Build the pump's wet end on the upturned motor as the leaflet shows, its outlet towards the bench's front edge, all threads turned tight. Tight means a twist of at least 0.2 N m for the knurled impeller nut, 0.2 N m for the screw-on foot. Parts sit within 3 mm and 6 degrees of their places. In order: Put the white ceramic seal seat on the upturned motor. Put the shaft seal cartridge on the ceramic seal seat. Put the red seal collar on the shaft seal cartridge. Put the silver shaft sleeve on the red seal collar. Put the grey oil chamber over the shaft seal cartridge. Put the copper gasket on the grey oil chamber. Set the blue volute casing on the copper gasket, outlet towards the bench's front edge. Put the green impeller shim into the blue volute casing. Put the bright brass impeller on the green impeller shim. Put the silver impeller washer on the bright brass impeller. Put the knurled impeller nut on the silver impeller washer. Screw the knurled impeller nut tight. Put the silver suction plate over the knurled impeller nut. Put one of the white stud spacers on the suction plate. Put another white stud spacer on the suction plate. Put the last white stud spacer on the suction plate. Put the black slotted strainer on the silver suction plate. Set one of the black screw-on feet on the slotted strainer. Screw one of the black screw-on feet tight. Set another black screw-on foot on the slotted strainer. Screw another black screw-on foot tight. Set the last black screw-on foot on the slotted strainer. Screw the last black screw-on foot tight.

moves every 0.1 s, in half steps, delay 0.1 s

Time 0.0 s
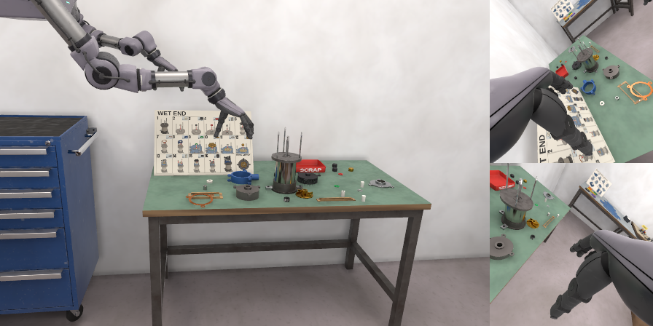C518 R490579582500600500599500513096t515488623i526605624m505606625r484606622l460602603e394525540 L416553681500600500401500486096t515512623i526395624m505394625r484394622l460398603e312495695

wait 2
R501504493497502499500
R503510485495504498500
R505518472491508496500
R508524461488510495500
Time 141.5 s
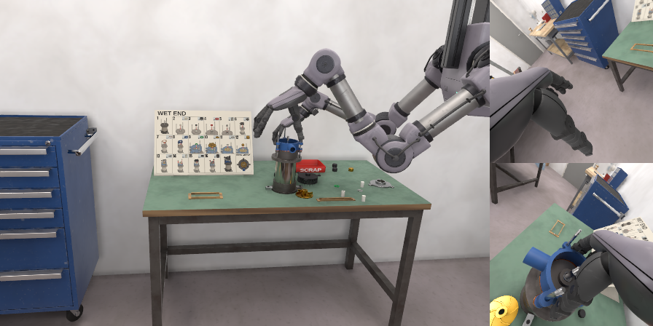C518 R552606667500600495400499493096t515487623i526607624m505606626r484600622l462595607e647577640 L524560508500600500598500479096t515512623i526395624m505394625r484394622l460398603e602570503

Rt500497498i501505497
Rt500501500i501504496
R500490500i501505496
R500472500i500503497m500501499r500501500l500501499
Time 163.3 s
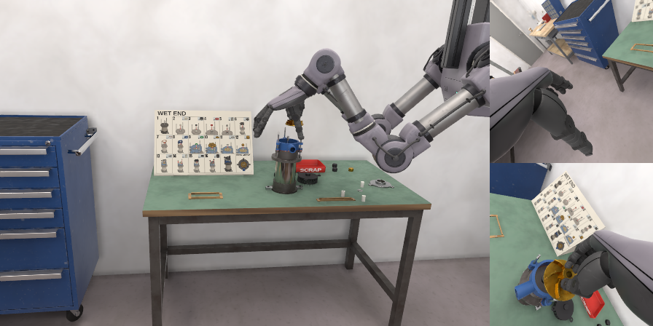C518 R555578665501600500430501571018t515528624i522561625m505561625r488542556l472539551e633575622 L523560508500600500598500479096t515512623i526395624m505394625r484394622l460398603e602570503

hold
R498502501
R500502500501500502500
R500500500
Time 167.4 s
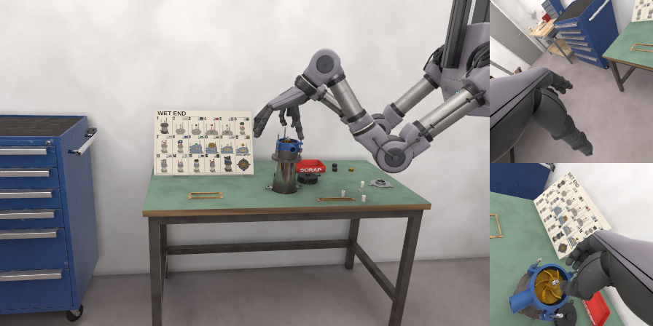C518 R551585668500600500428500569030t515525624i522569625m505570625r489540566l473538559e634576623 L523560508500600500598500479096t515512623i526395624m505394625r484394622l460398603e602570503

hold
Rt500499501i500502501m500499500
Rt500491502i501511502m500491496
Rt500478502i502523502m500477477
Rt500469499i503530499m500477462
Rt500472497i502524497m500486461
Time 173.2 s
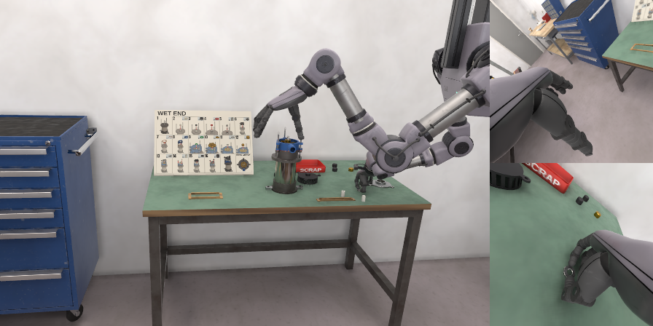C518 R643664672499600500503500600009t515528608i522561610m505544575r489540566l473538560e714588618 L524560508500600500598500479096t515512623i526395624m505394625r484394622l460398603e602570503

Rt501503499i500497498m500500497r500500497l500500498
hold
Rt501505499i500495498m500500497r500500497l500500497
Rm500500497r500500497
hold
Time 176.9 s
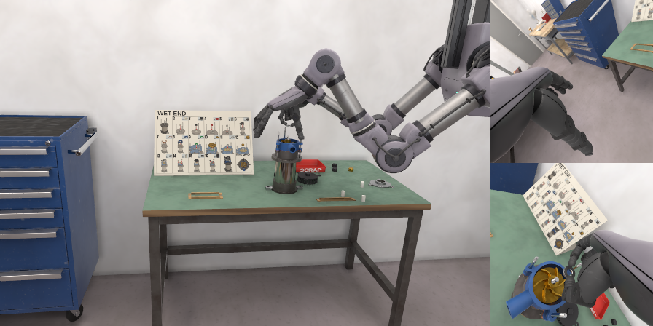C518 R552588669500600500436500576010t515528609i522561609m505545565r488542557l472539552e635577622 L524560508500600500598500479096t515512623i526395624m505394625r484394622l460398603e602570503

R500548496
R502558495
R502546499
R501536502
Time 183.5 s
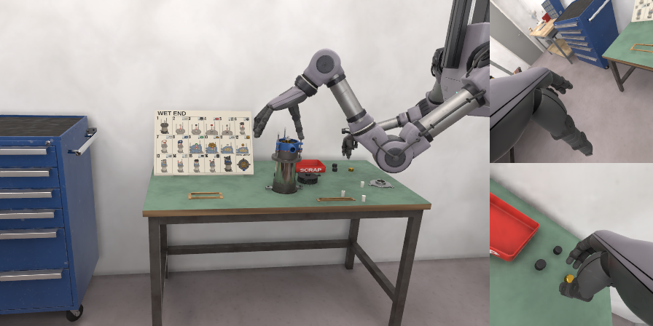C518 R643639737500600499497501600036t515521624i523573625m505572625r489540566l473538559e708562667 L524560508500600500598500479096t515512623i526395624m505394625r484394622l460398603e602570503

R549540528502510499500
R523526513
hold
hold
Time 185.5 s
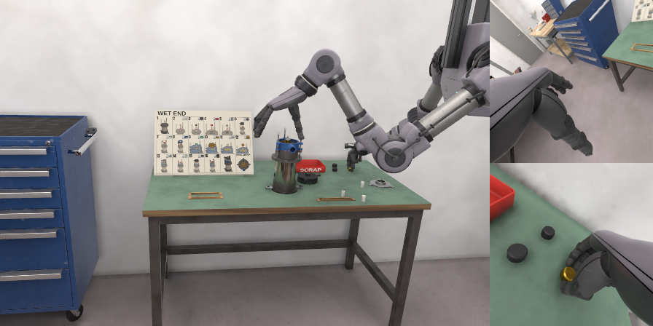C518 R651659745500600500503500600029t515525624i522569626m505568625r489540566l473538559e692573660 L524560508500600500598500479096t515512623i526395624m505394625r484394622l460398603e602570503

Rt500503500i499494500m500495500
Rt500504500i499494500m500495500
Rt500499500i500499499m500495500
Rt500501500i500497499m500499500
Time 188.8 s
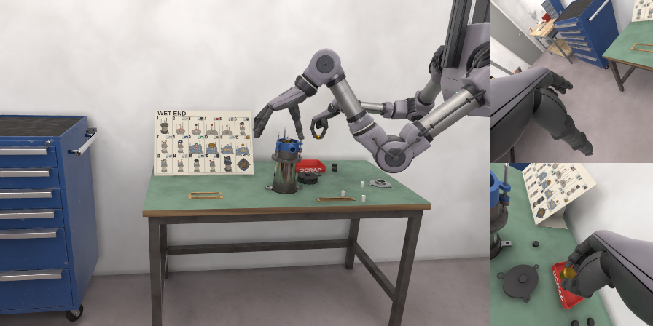C518 R591603707500600501416500554018t515529624i522562626m505561625r488543556l472540551e690564670 L524560508500600500598500479096t515512623i526395624m505394625r484394622l460398603e602570503

R435432440498462501500
R432434434499460498500
R431442433499462498500
R428446430500460500500
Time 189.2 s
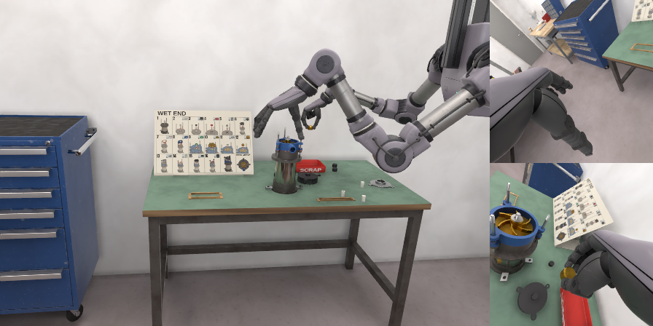C518 R579591696500600500405500533018t515529624i522562626m505561625r488543556l472540551e679567668 L524560508500600500598500479096t515512623i526395624m505394625r484394622l460398603e602570503

R427454428498460501500
R425464425500462500500
R425480420500464500500
R425494420500466500500
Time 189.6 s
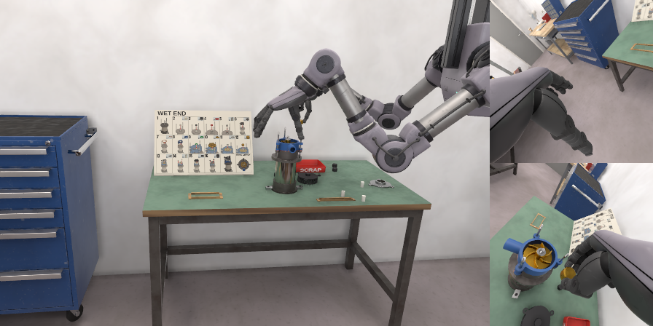C518 R564583681500600500400500506018t515529624i522562626m505561625r488543556l472540551e659571658 L524560508500600500598500479096t515512623i526395624m505394625r484394622l460398603e602570503

R436508432500470500500
R450514450500478500500
R474512473
R490504490500496500500
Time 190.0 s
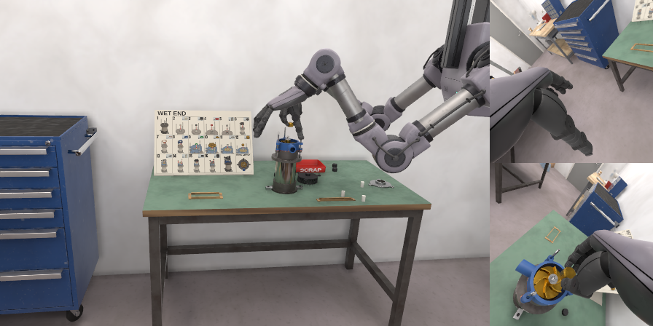C518 R552584668500600500401500486018t515529624i522562626m505561625r488543556l472540551e643572645 L524560508500600500598500479096t515512623i526395624m505394625r484394622l460398603e602570503

hold
hold
R501520502
R499540503
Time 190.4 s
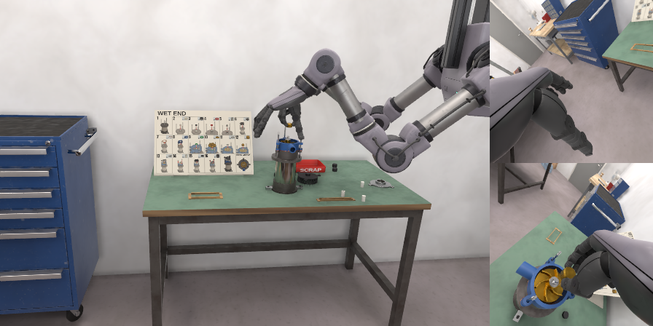C518 R551585667500600500401500486018t515529624i522562626m505561625r488543556l472540551e641572644 L524560508500600500598500479096t515512623i526395624m505394625r484394622l460398603e602570503

R500548500
R500540500
R500528500
R500522500
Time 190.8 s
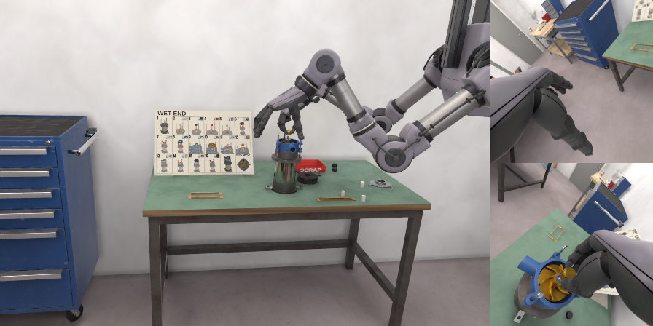C518 R551594668500600500401500486018t515529624i522562626m505561625r488543556l472540551e643574642 L524560508500600500598500479096t515512623i526395624m505394625r484394622l460398603e602570503

R500516500
R500514500
hold
R501502502500502500500
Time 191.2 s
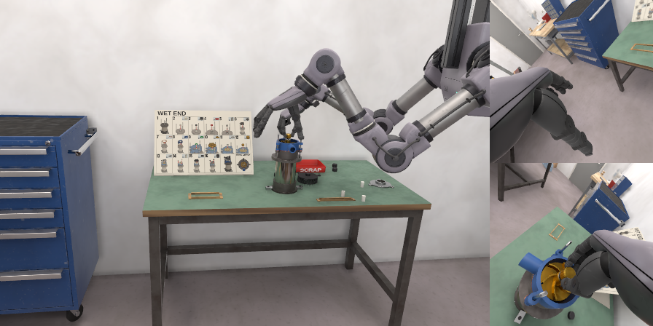C518 R551597667500600500401500486018t515529624i522562626m505561625r488543556l472540551e644575642 L523560508500600500598500479096t515512623i526395624m505394625r484394622l460398603e602570503

R501502502
hold
R500502500500504500500
R500502500500522500500
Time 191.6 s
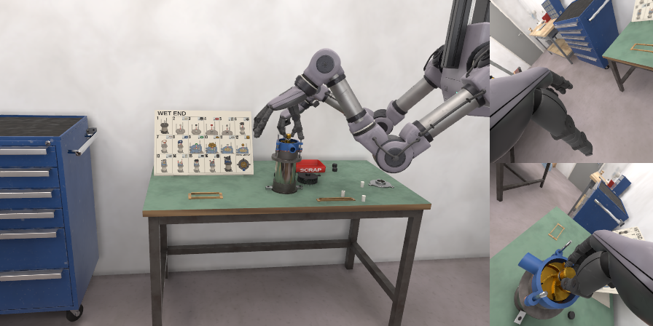C518 R551597667500600500401500487018t515529624i522562626m505561625r488543556l472540551e644575642 L524560508500600500598500479096t515512623i526395624m505394625r484394622l460398603e602570503

R501502502500548500500
R501502502500576500500
R500502500500596500500t503521493i499488496m500491496
R502502499502608499500t501507498i500496499m500497499
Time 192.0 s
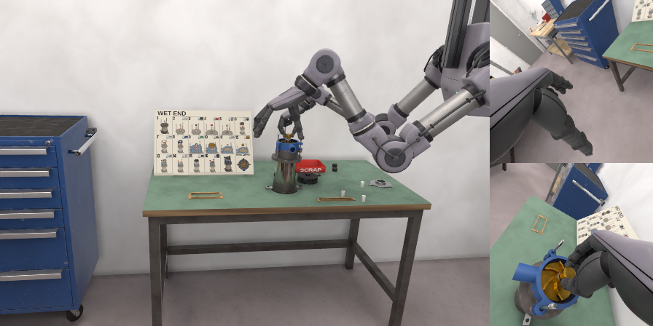C518 R551597668500600499403500526018t515529624i522562626m505561625r488543556l472540551e644578635 L524560508500600500598500479096t515512623i526395624m505394625r484394622l460398603e602570503

R500502500501610497500t500501500i500499500m500499500
R500502500501610497500t500501500i500499500m500499500
R499502498502610499500
R499502498502610499500
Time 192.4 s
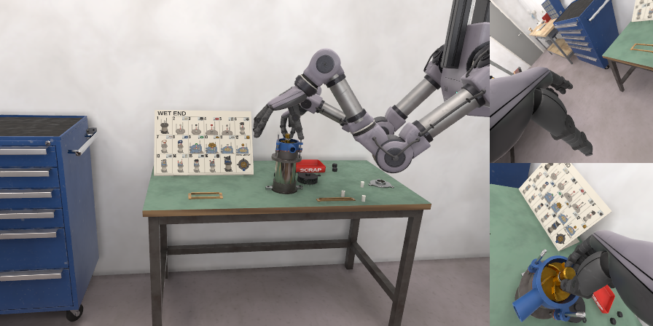C518 R551597668500600499448501586021t515527625i522563626m505562626r488543556l472540551e636578620 L523560508500600500598500479096t515512623i526395624m505394625r484394622l460398603e602570503

R499500498502610499500
R499500498501610497500
R499500498502606499500t501504499i500498499m500497499
R499500498502590499500i500497499
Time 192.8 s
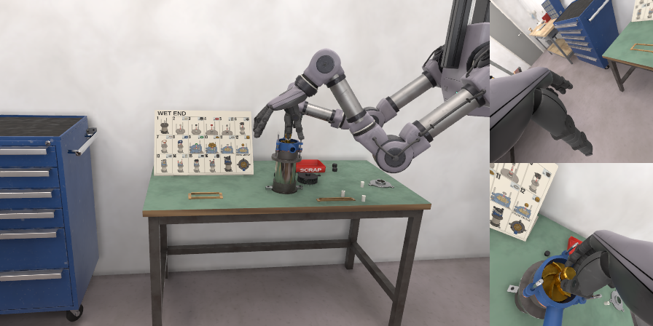C518 R551597668500600499523501597021t514527625i522563626m505563626r488543556l472540551e622568615 L524560508500600500598500479096t515512623i526395624m505394625r484394622l460398603e602570503

R499500498500568500500
R500500500499540498500t501506499i500496499r501497510l501497509
Rt501511498i499493498m500494498r500497508l501497507
Rt502516496i499491498m500492497r500499504l500499503
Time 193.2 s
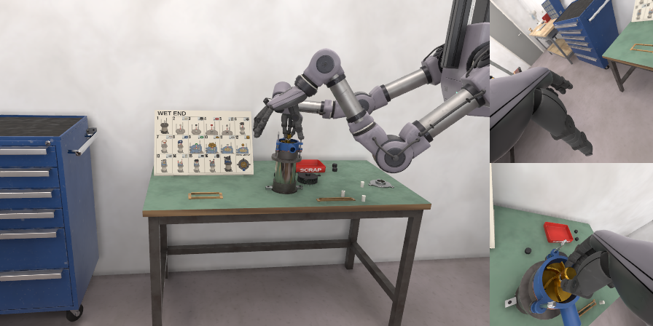C518 R551597668500600500560500580020t515528624i522562626m505563626r488541560l473538555e612554618 L524560508500600500598500479096t515512623i526395624m505394625r484394622l460398603e602570503

Rt502515496r500500497l500500498
Rt501508498i500495498m500495498r500500498l500500498
R501498497500498500500t500503499i500499499m500498499r500499501l500499501
R501498497500492500500t500499500i500501500m500501500r500500503l500500502
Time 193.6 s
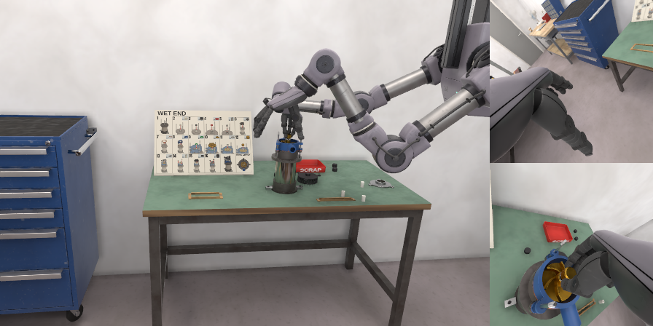C518 R551597668500600500560500580019t515528624i522562626m505563626r489541561l473538555e611553618 L524560508500600500598500479096t515512623i526395624m505394625r484394622l460398603e602570503

R499498498500472500500l500500502
R499500498500448500500t500499500i500501500m500501500
R501502497498420501500t500499500m500501500
R501502497498398501500t500496500i500503500m500503500
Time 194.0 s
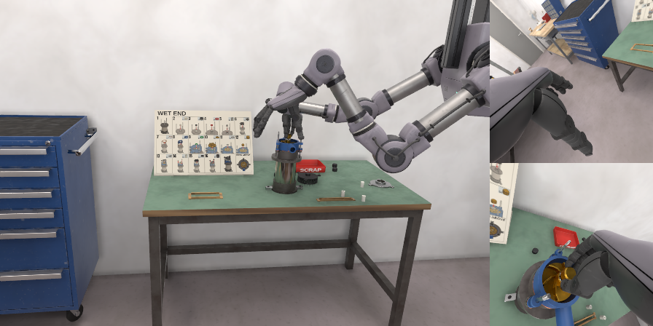C518 R551597668500600500537500593023t515527624i522565626m505565626r489541563l473537557e615559616 L524560508500600500598500479096t515512623i526395624m505394625r484394622l460398603e602570503

R502500499501390502500i500503499m500504499
R502500499501386502500t500498500i500503499
R503500501501386502500i500503500r500500501l500500501
R501500502500386500500t500501500i500501500r500499502
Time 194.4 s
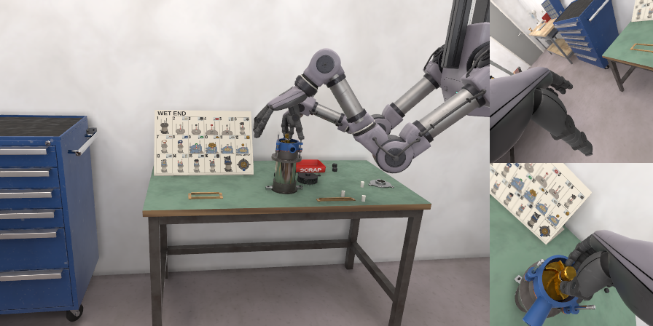C518 R551597667500600500460500592030t515524625i522568625m505569625r489541563l473537557e630575616 L524560508500600500598500479096t515512623i526395624m505394625r484394622l460398603e602570503

R501500502500388500500m500499500l500500502
R501500502498386501500t500501500
R503500501498386501500r500500501
R503498501498386501500
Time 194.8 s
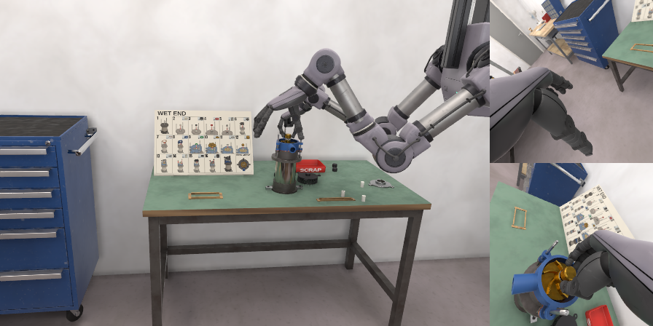C518 R551597667501600501406500535029t515525625i522568625m505568625r489540565l473537559e642580628 L524560508500600500598500479096t515512623i526395624m505394625r484394622l460398603e602570503

R501498502496384500500
R500498504496384500500t500502500i500499500m500499500
R500498504496386500500t500505500i500495500m500495500
R499498503497390499500t500505500
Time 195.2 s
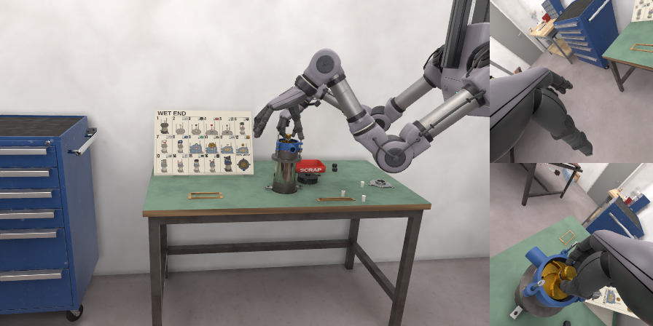C518 R552597668500600501410501456027t515526624i522568625m505568625r489540566l473537559e643572645 L524560508500600500598500479096t515512623i526395624m505394625r484394622l460398603e602570503

R498498501497406499500t500501500i500499500m500500501
R500498500497432499500t500504499i500499499m500500499r500500499l500500499
R503498501497484499500t501509497i500497498m500498498r500500497l500500498
R502500499500536500500t501511497i500495499m500496498l500500497
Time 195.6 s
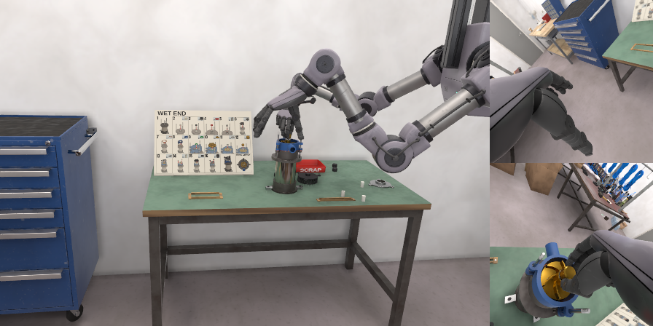C518 R552597668500600500449500414022t515529624i522566625m505566625r489540565l473537559e629558648 L523560508500600500598500479096t515512623i526395624m505394625r484394622l460398603e602570503

R502502499500578500500r500500497
R501502497500602500500i500494499m500496499r500500497l500500498
R501502497500614500500m500495499l500500498
R499502498500616500500t502509498r500500497l500500498
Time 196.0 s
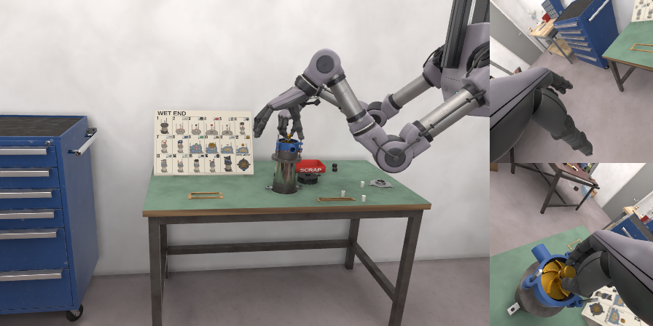C518 R552597668501600500411501454020t514530624i522565625m505564624r489540561l473537556e639568647 L524560508500600500598500479096t515512623i526395624m505394625r484394622l460398603e602570503

R499502498500618500500r500501497l500500498
R499500498501618502500
R499502498501616502500t501510497m500497499r500501498l500501498
R497502499502616499500
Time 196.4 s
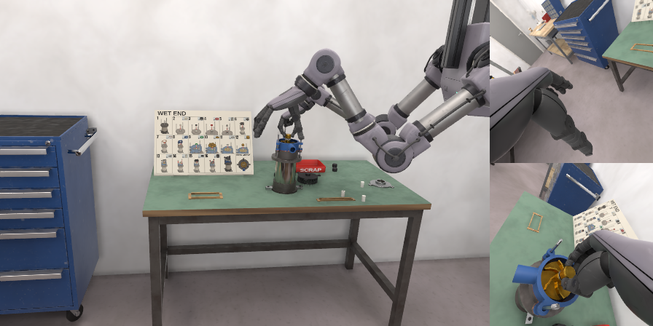C518 R552597668500600499406500534020t515530624i522565625m505564625r488541558l473538554e644579634 L524560508500600500598500479096t515512623i526395624m505394625r484394622l460398603e602570503

R497502499502616499500r500501498l500501498
R497500499502616499500
R497500499502618499500
R496500502501616497500t502511498r500501499l500501499
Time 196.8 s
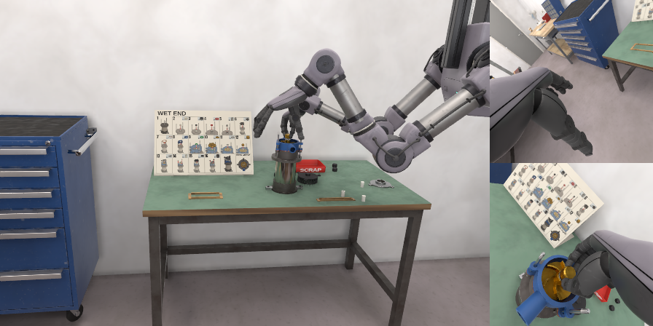C518 R551597667499600499461501592019t514530624i522565625m505564625r488542556l473539552e635578618 L524560508500600500598500479096t515512623i526395624m505394625r484394622l460398603e602570503

R496500502501616497500
R496500502501612497500
R498500501503598496500
R499500503502574499500t504511497m500496499l500501500
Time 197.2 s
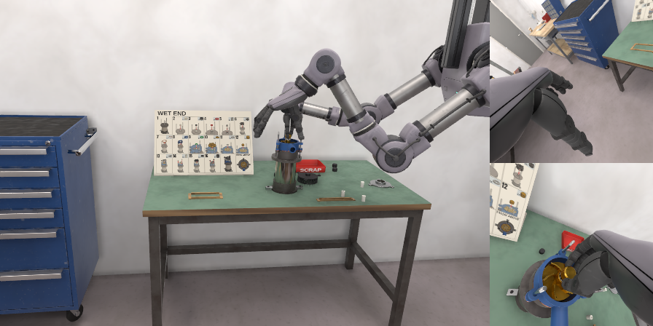C518 R551597668499600499538501593020t513530624i522564625m505564625r488543555l472540551e619564616 L524560508500600500598500479096t515512623i526395624m505394625r484394622l460398603e602570503

R501500502502542499500
hold
hold
hold
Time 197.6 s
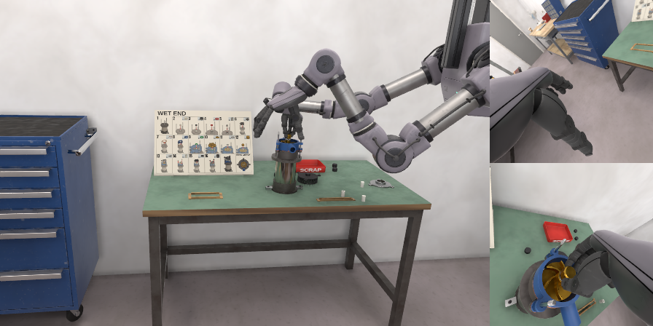C518 R551597668500600500560500580019t514530624i522564625m505564625r488543555l472540551e612554617 L524560508500600500598500479096t515512623i526395624m505394625r484394622l460398603e602570503

R499500503500498500500t502505498i500498499m500498499
R499500503500492500500t499500500i500499500m500501500
R499500503500472500500t500499500i500501500
R498500501500448500500m500501500
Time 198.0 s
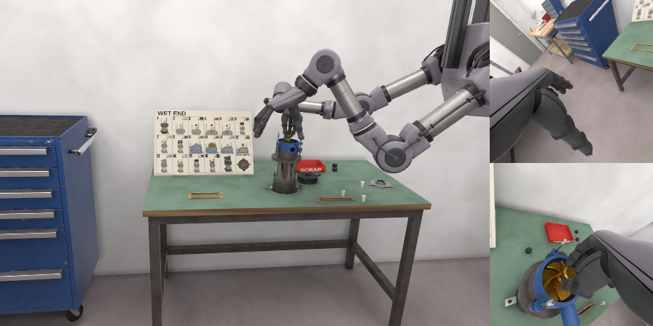C518 R551597668500600500557500582022t514528624i522565625m505564625r488543555l472540551e612554617 L524560508500600500598500479096t515512623i526395624m505394625r484394622l460398603e602570503

R501502497500420500500t501500500i500502500m500501500
R503502496500398500500t500499500i500502500m500501500
R504502498500388500500t500498500i500502500m500502500
R503500501500388500500i500501500m500502500
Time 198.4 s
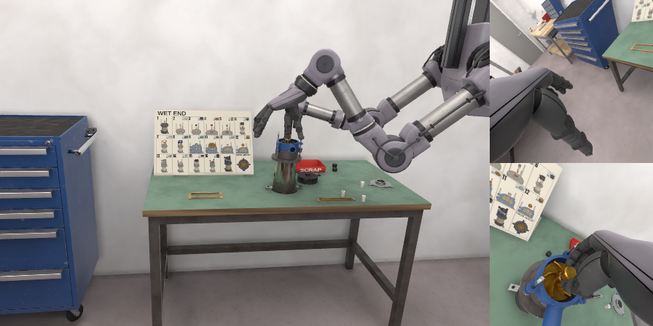C518 R551597667500600500500500600024t514527624i522567625m505566625r488543555l472540551e623568615 L524560508500600500598500479096t515512623i526395624m505394625r484394622l460398603e601570503

R501498502500386500500t500498500r500499502l500499502
R500500500501384502500r500499505l501498505
R500500500501384502500i500501500r500499506l501497506
R503500501498386501500t501500500r500499505l500498505
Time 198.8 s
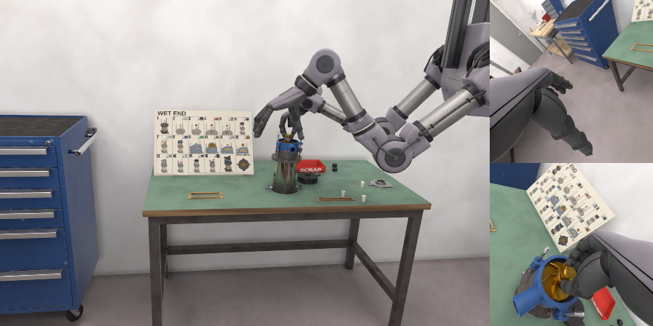C518 R551597667500600501421500561028t514525624i522567625m505568625r488542560l473538555e640580624 L524560508500600500598500479096t515512623i526395624m505394625r484394622l460398603e602570503

R501498502497386499500r500499505l500500504
R501500502497388499500r500499504l500500502
R501500502498384501500r500499503
R502500504496386500500t500502500m500499500l500500501
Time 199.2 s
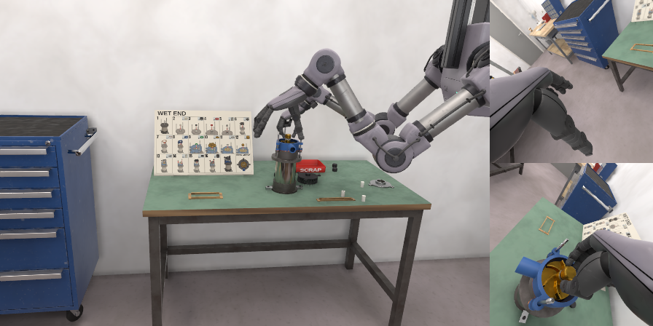C518 R552597667501600502400501495028t515525624i522568625m505568625r489540565l473538559e644577637 L524560508500600500598500479096t515512623i526395624m505394625r484394622l460398603e602570503

R502498504496386500500t500505500i500497500m500496500r500500501
R499496503496388500500
R498496501497404499500i500497500m500496500
R500498500497434499500t500501500i500501500m500499500
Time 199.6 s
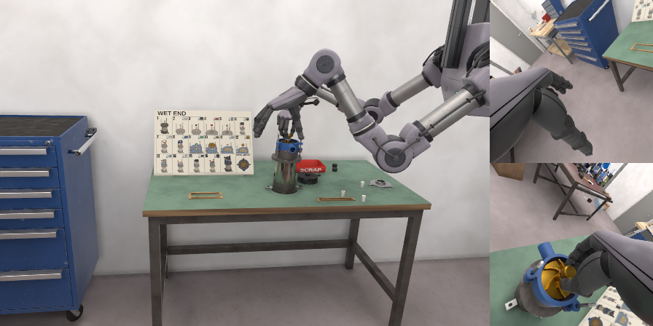C518 R552597668500600501439500421022t515529625i522567625m505565625r489540566l473538560e632561648 L523560508500600500598500479096t515512623i526395624m505394625r484394622l460398603e602570503

R502500499497486499500t500505498i500499499m500499499r500500499l500500499
R502500499499536498500t501510497i500497499m500497498r500500497l500500497
R502502499501578497500t500508498m500498499
R501500497500602500500t501507498m500497499r500500497
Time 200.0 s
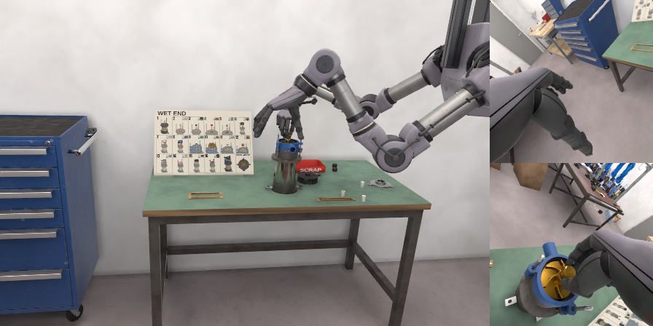C518 R552597668500600500434501425020t515530624i522566625m505565625r489540564l473538558e632561649 L524560508500600500598500479096t515512623i526395624m505394625r484394622l460398603e602570503

R501500497499614503500t502507498r500500497l500500498
R498500496499616503500t502509498i500496500m500496499l500500498
R498500496500616500500r500500497l500500498
R496500497500614500500t502510498i500495499m500495499r500501497l500500498
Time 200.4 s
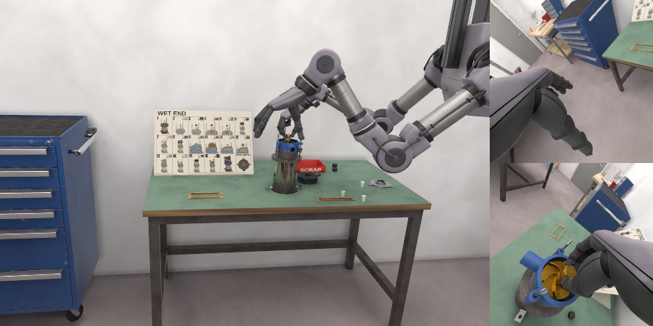C518 R552597668500600500400500494020t515530624i522566625m505564625r489540561l473538555e645575642 L524560508500600500598500479096t515512623i526395624m505394625r484394622l460398603e602570503

R497500499500618500500l500501498
R497500499502616499500t502511497i500495499r500501497l500501498
R497500499502616499500
R496500500504618498500r500501498l500501498
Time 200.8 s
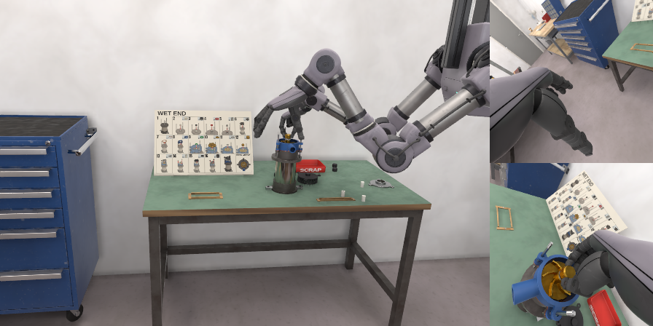C518 R552597668500600499427501568019t515530624i522565625m505564625r488541557l473539553e640580625 L524560508500600500598500479096t515512623i526395624m505394625r484394622l460398603e602570503

R496500500504618498500
R496500500502616499500
R496500502502616499500
R496500502501610497500
